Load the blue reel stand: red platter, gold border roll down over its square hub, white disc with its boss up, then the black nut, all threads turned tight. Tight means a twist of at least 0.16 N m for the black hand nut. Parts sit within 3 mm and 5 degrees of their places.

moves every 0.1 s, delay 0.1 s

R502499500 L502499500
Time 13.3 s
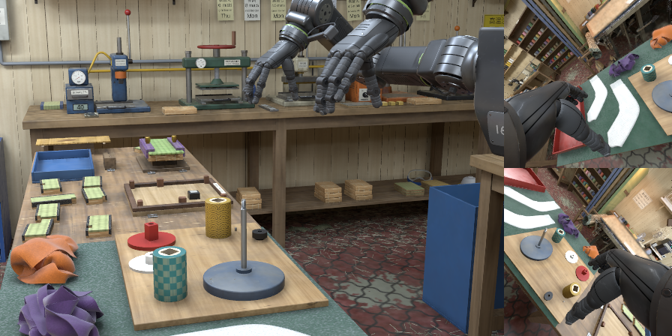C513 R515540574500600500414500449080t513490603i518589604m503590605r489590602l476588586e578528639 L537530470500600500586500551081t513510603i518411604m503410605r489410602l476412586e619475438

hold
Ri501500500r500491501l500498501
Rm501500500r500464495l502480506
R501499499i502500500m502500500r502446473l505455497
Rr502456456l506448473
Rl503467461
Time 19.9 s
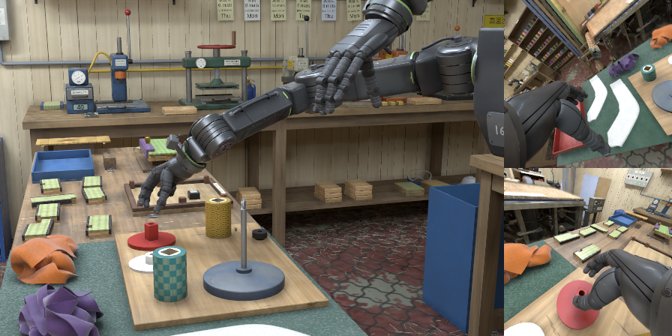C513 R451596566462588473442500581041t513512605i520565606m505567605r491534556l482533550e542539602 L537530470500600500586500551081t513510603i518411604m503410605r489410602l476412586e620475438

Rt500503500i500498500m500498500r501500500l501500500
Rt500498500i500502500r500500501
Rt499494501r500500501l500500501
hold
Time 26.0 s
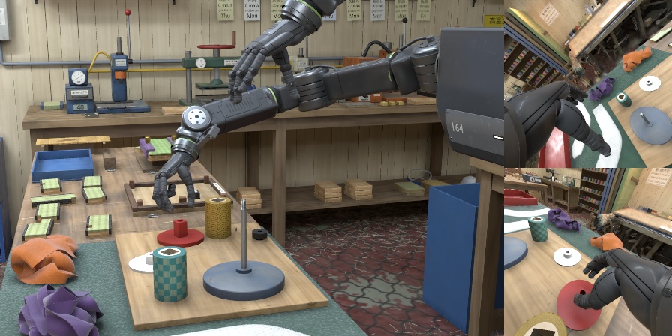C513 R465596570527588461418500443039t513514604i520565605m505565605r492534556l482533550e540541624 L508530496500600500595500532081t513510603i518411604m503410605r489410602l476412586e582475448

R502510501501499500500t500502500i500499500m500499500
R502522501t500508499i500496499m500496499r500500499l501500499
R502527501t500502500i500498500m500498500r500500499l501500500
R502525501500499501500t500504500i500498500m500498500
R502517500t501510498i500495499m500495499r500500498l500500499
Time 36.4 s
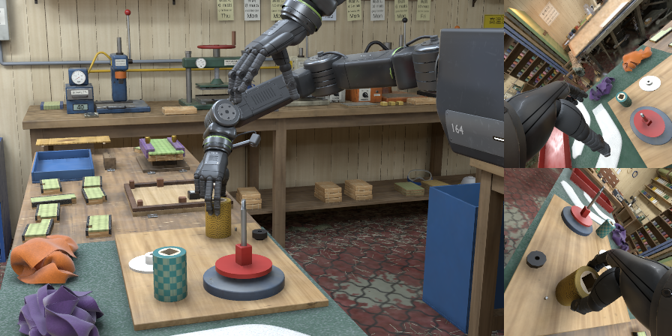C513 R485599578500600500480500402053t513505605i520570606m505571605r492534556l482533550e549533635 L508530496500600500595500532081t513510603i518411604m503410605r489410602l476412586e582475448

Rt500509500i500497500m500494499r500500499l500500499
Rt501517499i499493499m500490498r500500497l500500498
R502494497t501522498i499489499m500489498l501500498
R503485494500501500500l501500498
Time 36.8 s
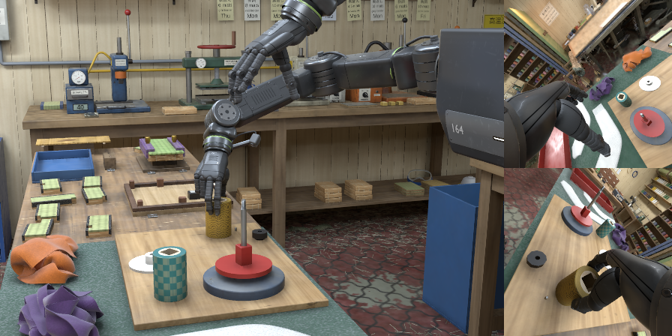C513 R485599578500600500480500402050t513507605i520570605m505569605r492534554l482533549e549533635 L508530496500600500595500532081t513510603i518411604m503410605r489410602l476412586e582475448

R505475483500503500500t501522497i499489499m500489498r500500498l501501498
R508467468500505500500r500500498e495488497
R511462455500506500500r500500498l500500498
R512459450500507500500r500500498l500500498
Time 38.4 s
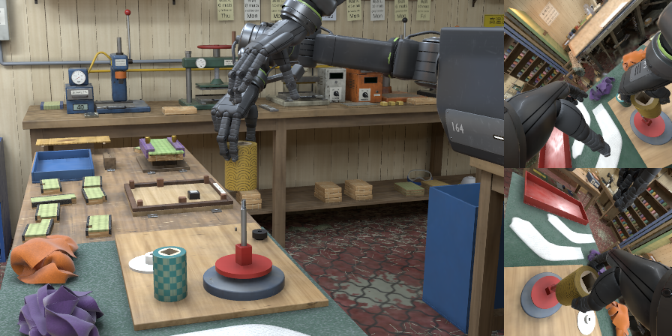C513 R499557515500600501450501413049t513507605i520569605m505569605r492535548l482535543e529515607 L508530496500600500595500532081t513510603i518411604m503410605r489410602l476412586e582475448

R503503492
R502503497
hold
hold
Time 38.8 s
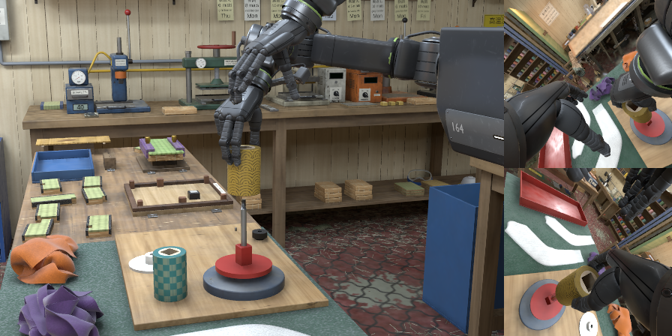C513 R500558512500600500449500414049t513507605i520569605m505569605r492535547l482535543e528515605 L508530496500600500595500532081t513510603i518411604m503410605r489410602l476412586e582475448

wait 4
R501500500
hold
hold
hold
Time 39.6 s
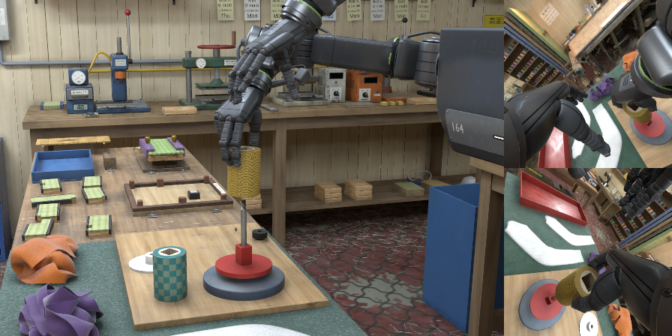C513 R499558512500600500449500414049t513507605i520569605m505569605r492535547l482535543e528515605 L508530496500600500595500532081t513510603i518411604m503410605r489410602l476412586e582475448

R501507500501500499500
R500517500502499499500e498505496
R500530500e498509497
R501539499501500499500
R502542499
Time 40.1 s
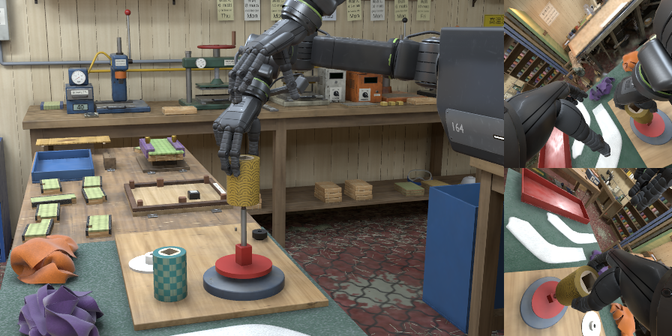C513 R499566512501600502449502414049t513507605i520569605m505569605r492535547l482535543e528518604 L508530496500600500595500532081t513510603i518411604m503410605r489410602l476412586e582475448

R502540500500500500500
R501531500
R501522500
R501515500
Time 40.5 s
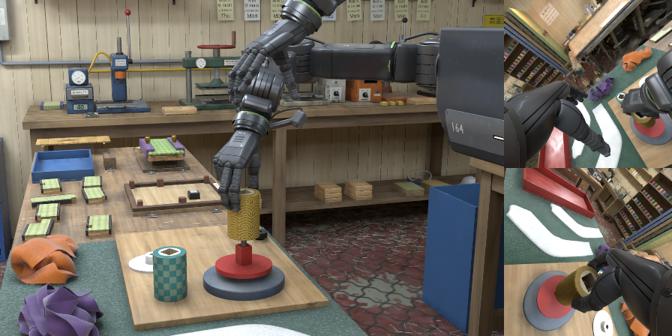C513 R499579512502600502449503414049t513507605i520569605m505569605r492535547l482535543e527524604 L508530496500600500595500532081t513510603i518411604m503410605r489410602l476412586e582475448

R502514500
R502517500
R501520499
R501518500
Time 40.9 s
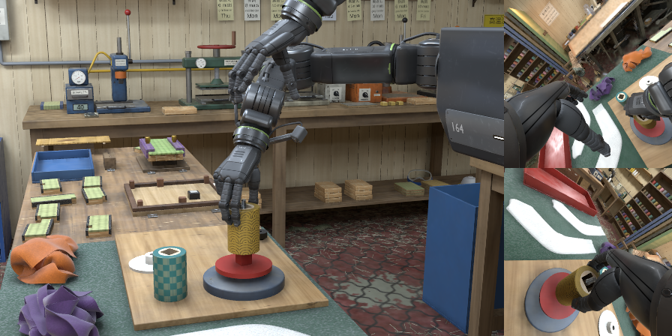C513 R499586512502600502449503414049t513507605i520569605m505569605r492535547l482535543e527528603 L508530496500600500595500532081t513510603i518411604m503410605r489410602l476412586e582475448

R501512500t500516498i500491499m500492498r500501499
Rt500505500i500497500m500497500r500501500
Rt500499500i500501500m500501500r500499500
Rt500499500i499502500r500499500
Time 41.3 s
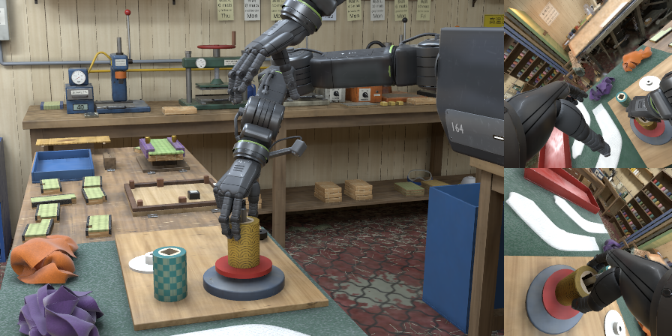C513 R499590512502600502449503414050t512506605i520569605m505569605r492536547l482535543e527529603 L508530496500600500595500532081t513510603i518411604m503410605r489410602l476412586e582475448

Rt500499500i500502500m500502500
Rt500498500i500502500m500502500
Rt500495500i500506500m500507500r500500501l500500501
Ri500506500r500499503l500499503
Rt500498500m500505500
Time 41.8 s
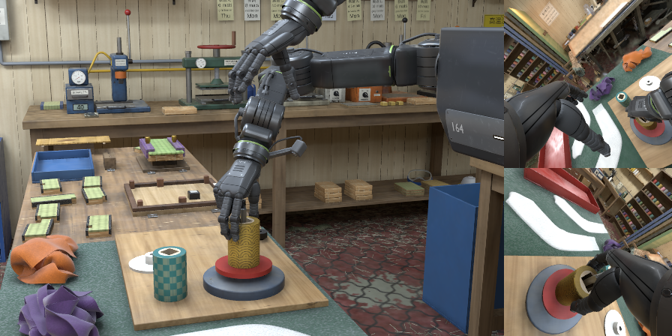C513 R499590512502600502449503414062t512501605i520576605m505576605r492535548l482534544e527529603 L508530496500600500595500532081t513510603i518411604m503410605r489410602l476412586e582475448

Rt500502500i500499500m500499500r500499507l501498506
Rt500503500m500497500
Rt501510500i500494500m500494499r499500503l500500502
Rt500501500i500499500m500499500r499500502l500500501
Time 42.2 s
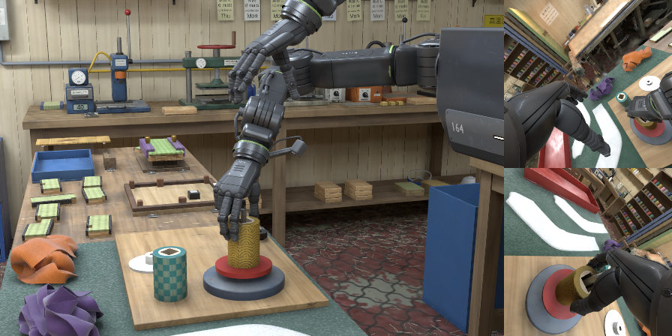C513 R499590512502600502449503414057t513504605i520574605m505574605r492533555l482532550e527529603 L508530496500600500595500532081t513510603i518411604m503410605r489410602l476412586e582475448

R501497499t500503500i500498500m500499500r500500501e499496498
R501489499t500499500i500501500m500501500e499491499
R499480500t500497500i500503500m500503500
R489473506500502500500t500494500i500505500m500505500
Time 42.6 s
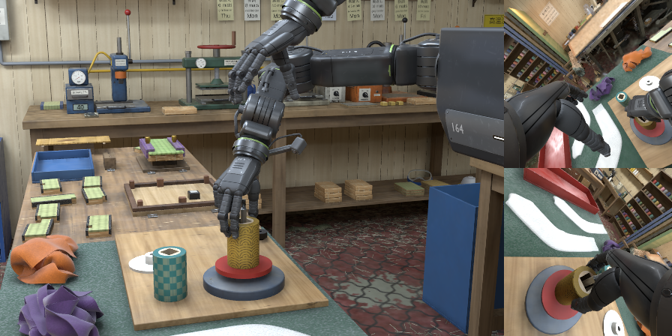C513 R499587512501600502449502414056t513505605i520574605m505574605r492533556l482532550e527527603 L508530496500600500595500532081t513510603i518411604m503410605r489410602l476412586e582475448

R476472513500505500500t500502500i500497500m500497501
R463482519500507501500t500506500i500493500
R455497524500508501500t500510500i500490500m500495500
R453511526499509501500t500503500i500496500m500495500
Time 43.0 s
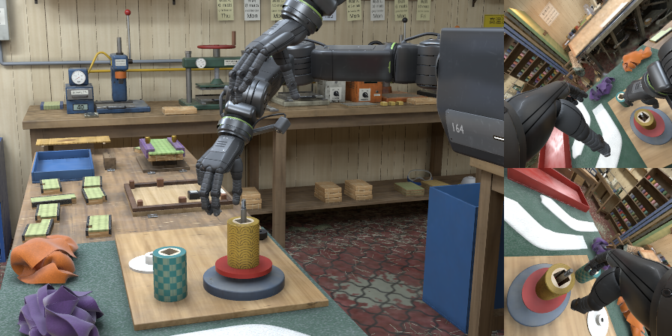C513 R487580518501600502443502418049t513508605i520570605m505571606r492533556l482532550e528524605 L508530496500600500595500532081t513510603i518411604m503410605r489410602l476412586e582475448

R453521525499510501500t500503500i500497500m500495500
R456528524499509501500t500501500m500499500
R458533523500509501500t500508499i500495499m500497499r500500499l500501499e498515490
R460534522500509502500t500502500i500499500m500499500r499500500l500501500
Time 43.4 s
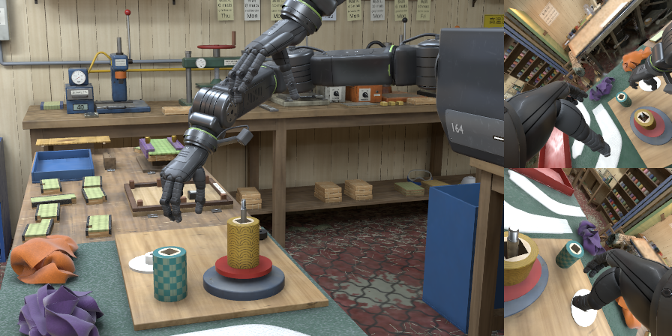C513 R470589527502600500434501425042t513512605i520566605m505568605r492533555l482533550e528530604 L508530496500600500595500532081t513510603i518411604m503410605r489410602l476412586e582475448

R463533520500509502500t500507499i500496500m500494499r500500499
R471527517500507502500t500498500i500502500m500499500r500500501l500500501
R479520512500505501500i500501500
R487512508500503501500
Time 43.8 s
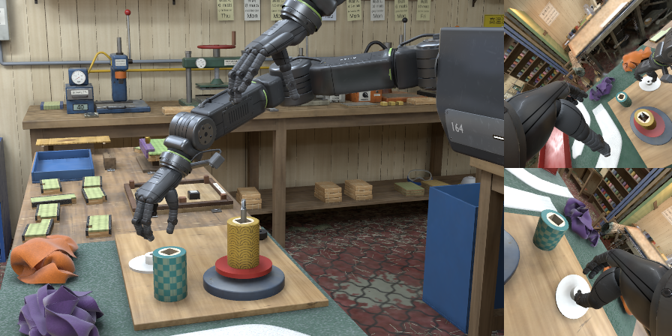C513 R458600534501600500427501431038t513514604i520565605m505565605r492533556l482533550e527535599 L508530496500600500595500532081t513510603i518411604m503410605r489410602l476412586e582475448

R493507504500502501500
hold
R500501500m500501500
hold
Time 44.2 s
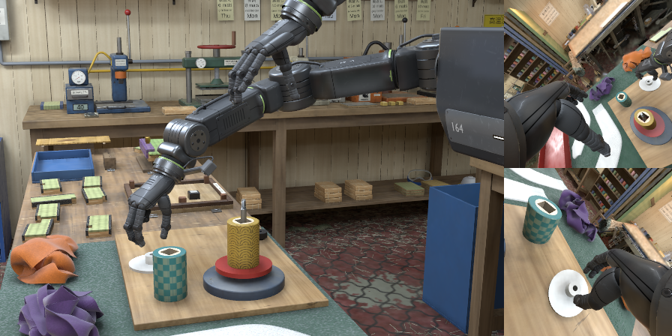C513 R456602535500600500426500432040t513513604i520566605m505566605r492533556l482533550e527536598 L508530496500600500595500532081t513510603i518411604m503410605r489410602l476412586e582475448

hold
hold
R501508499t500502500i500499500r500500499
R501518499t500508499i500496500m500497500l500500499
R502521500t500502500i500499500m500499500
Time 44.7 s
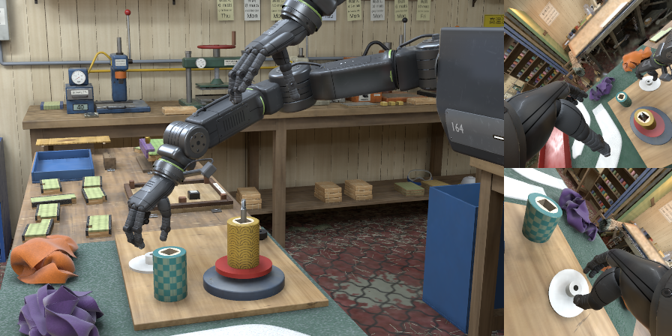C513 R456605535500600500426500432038t513515604i520565605m505566605r492533555l482533550e527538597 L508530496500600500595500532081t513510603i518411604m503410605r489410602l476412586e582475448

R502518500t500508499i500496499m500496499r500500499
R501512500500501501500t500497500i500501500m500499500r500500501
R502507499t500501500i500498500m500498500r500500501l501500501
R502503499t500502501i500496501m500496501
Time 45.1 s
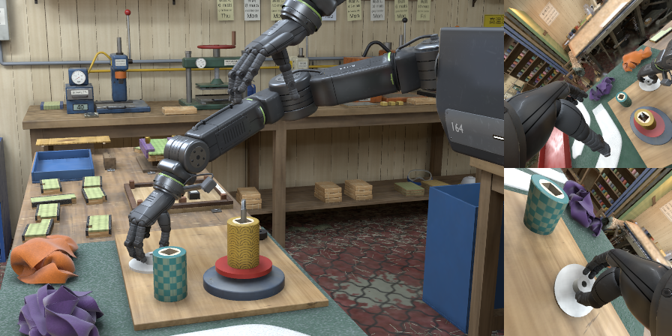C513 R456610535500600500426500433033t513517604i520563605m505563605r492533556l482533550e527541596 L508530496500600500595500532081t513510603i518411604m503410605r489410602l476412586e582475448

R502501499
R501500500t500504500i500495500m500496500
Rt500501500i500494500m500495500
Ri500494500m500495500
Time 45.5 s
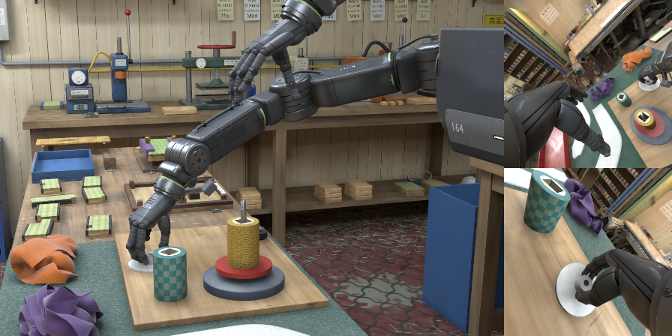C513 R456611535500600500426500433024t513521605i520557606m505558605r492533556l483533550e527542595 L508530496500600500595500532081t513510603i518411604m503410605r489410602l476412586e582475448

Rt500499500i500499500m500495500
Rm500495500
Rt500506499i500496499m500499499r500500499l500500499
Rt501514497i499492498m500497498r500500498l500500498
Rt501513497r500500497
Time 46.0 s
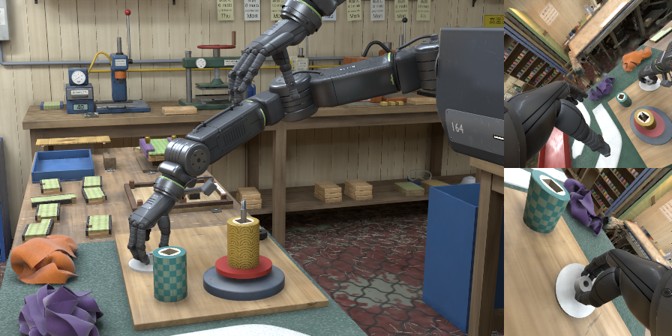C513 R456611535500600500426500433022t513520605i520555606m505555605r492533556l482533550e527542595 L508530496500600500595500532081t513510603i518411604m503410605r489410602l476412586e582475448

Rt501513497i499493498m500495498l500500498
R502497499t501513497i499492498m500494498r500500497l500500498
R504490498
R507481497t501514496r500500498l501500498
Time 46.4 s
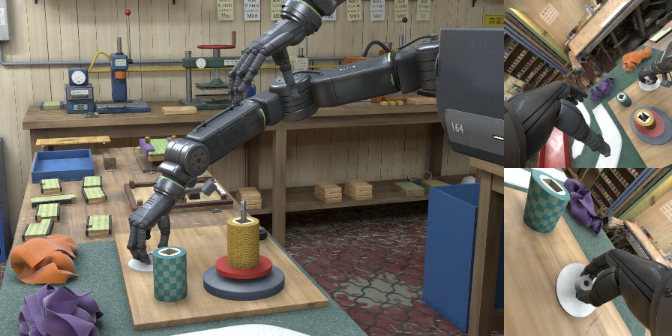C513 R456611535500600500426500433020t513521605i520554606m505555605r492533552l482533547e527541596 L508530496500600500595500532081t513510603i518411604m503410605r489410602l476412586e582475448

R516470493r500500498e499480512
R525461488t502516496m500494498r500500498l500500498e500474516
R530454485t502517495i498491497m499492497r500500498l500500498e500472515
R531450484t502518495i498490497r500501498
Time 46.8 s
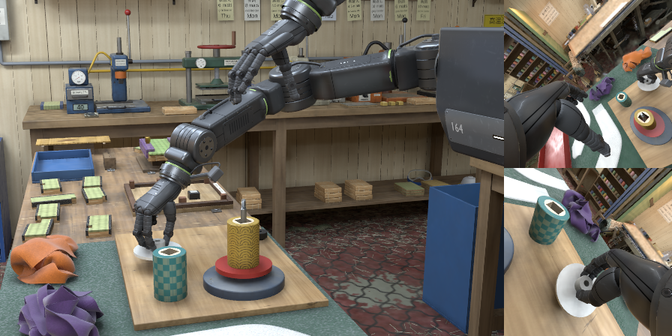C513 R462600532499600500426499433020t512522604i521554606m506555605r492533550l482533545e527533602 L508530496500600500595500532081t513510603i518411604m503410605r489410602l476412586e582475448

R531449484l500501499
R531449484m500492497l500501499
R533451483500499499500r499501499
R536453482e501476502
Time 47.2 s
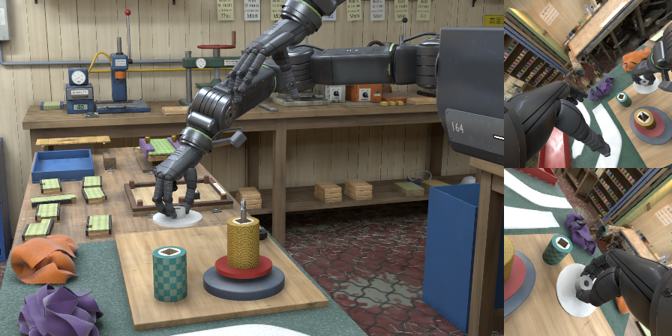C513 R472582526499600500426499433019t513522604i520554606m505555605r492534548l482534544e528524606 L508530496500600500595500532081t513510603i518411604m503410605r489410602l476412586e582475448

R541460479
R545468477
R547481476
R545492476r500501499l500501499
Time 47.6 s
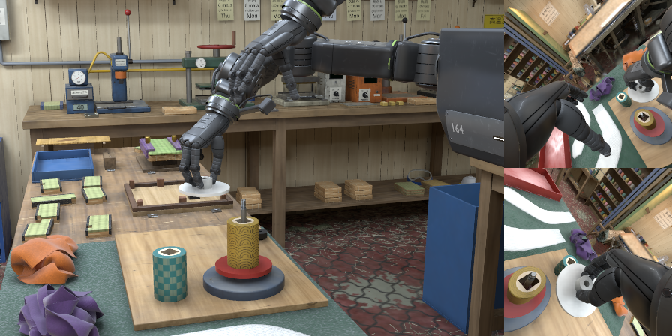C513 R486568519499600500426499433019t513522604i520554606m505555605r491535548l482534543e528518606 L508530496500600500595500532081t513510603i518411604m503410605r489410602l476412586e582475448

R536500481
R526504486
R515505492
R509504496
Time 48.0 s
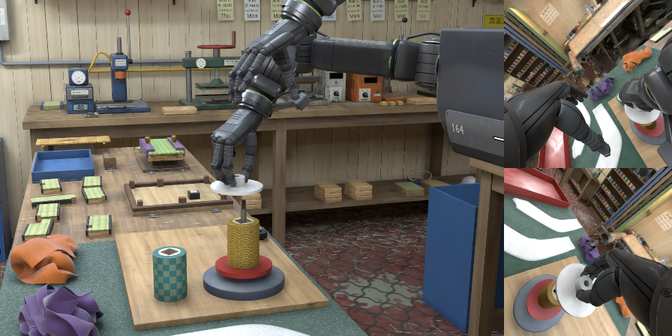C513 R498568512500600500426500433019t513522604i520554606m505555605r491535547l482535543e527518603 L508530496500600500595500532081t513510603i518411604m503410605r489410602l476412586e582475448

R504503499
hold
R502501500
hold
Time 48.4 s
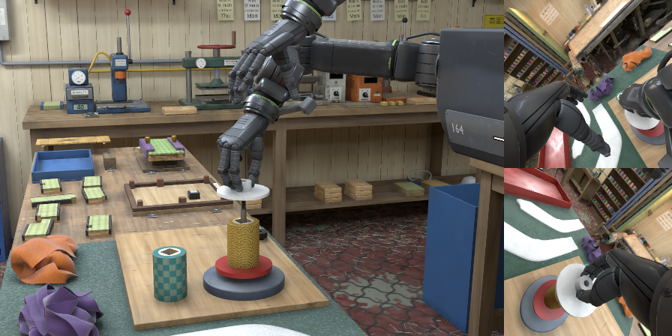C513 R499570512500600500426500433019t513522604i520554606m505555605r491535547l482535543e527518603 L508530496500600500595500532081t513510603i518411604m503410605r489410602l476412586e582475448

hold
hold
R501503499499500500500
R501507499498500499500
R501511499
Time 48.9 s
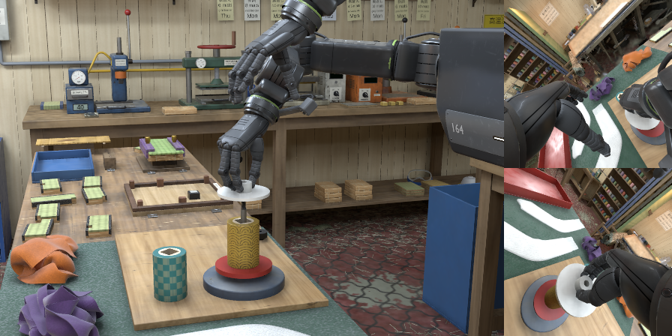C513 R500571512500600499426499433019t513522604i520554606m505555605r491535547l482535543e527519603 L508530496500600500595500532081t513510603i518411604m503410605r489410602l476412586e582475448

R501513500
R501514500
R501515500
R501515500
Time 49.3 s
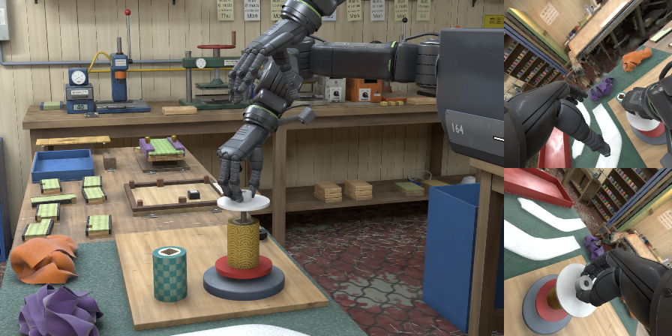C513 R500576512501600498426499433019t513522604i520554606m505555605r491535547l482535543e527522603 L508530496500600500595500532081t513510603i518411604m503410605r489410602l476412586e582475448

R501516500e498505497
R501514500500500501500
R502510500t502513497i499492498m500494498
Rt501505499i500497499m500498499
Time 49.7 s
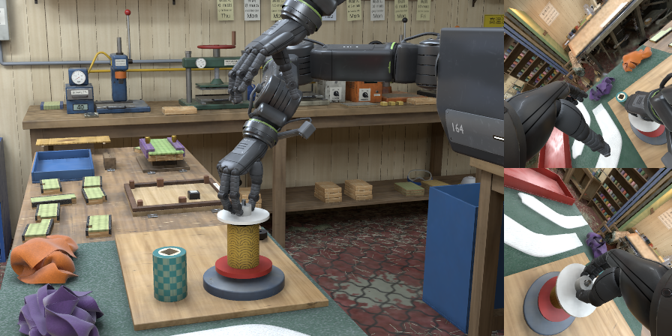C513 R499581512500600498426499433019t513522604i520553606m505555605r491535547l482535543e527524602 L508530496500600500595500532081t513510603i518411604m503410605r489410602l476412586e582475448

Rt500499500i500501500m500501500
R501499500t500499500i500502500m500502500
Rt500498500i499502500m500502500
Rt500498500i500502500m500502500
Rt500495500i500507500m500505500r500500501l500499501
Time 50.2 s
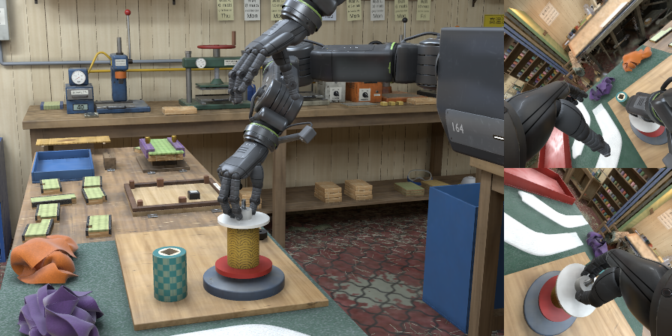C513 R500582512500600498426499433025t513519605i520556606m505557605r491535547l482535543e527524603 L508530496500600500595500532081t513510603i518411604m503410605r489410602l476412586e582475448

Rt500495500i500507500m500506500r500498503
Rt500497500r500499505l500498504
Rr500499503
Rt500503500i500498500m501500500r500500506l501499506 L502500498
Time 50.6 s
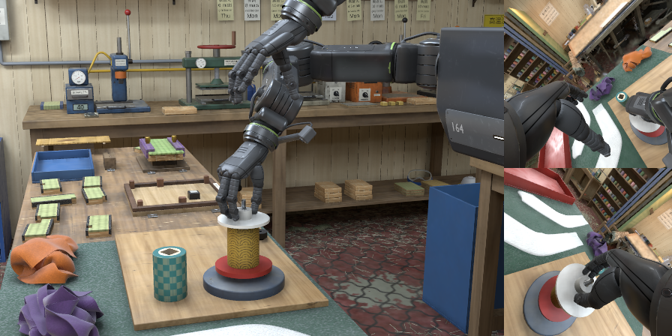C513 R499582512500600498426499433035t512515605i520563606m505563605r491534551l481533546e527524603 L508530496500600500595500532081t513510603i518411604m503410605r489410602l476412586e582475448

Rt500508499i499495499m500497499r500500504l501500504 L504502488500503500500
R501497500t501510498i499494499m500496499r500500502l501500501 L507505475500506500500
R502489501500499500500t500504499i500499499m500499499l501500500 L510515460500510500500
R502478505500498500500t500494500i500506500m500505500r500500501l500500501 L513525451500513500500e521520453
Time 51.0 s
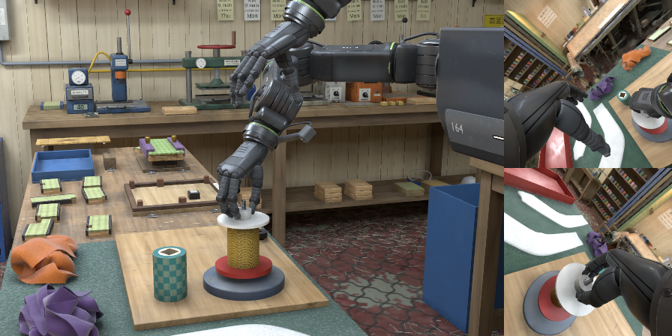C513 R500581512500600498426499432025t513522604i520559605m505560604r492534554l482533549e527524603 L510533489500600500597500525081t513510603i518411604m503410605r489410602l476412586e585477440

R504468517500495500500t500489501i500510500m500508501l500500501 L514533447500515500500e524525451
R506466531501492500500t500489501m500507501 L514536448500515500500e526528454
R507477542501490500500 L513534451500514500500e525530459
R507494548501489500500 L512530456500513500500e524528465
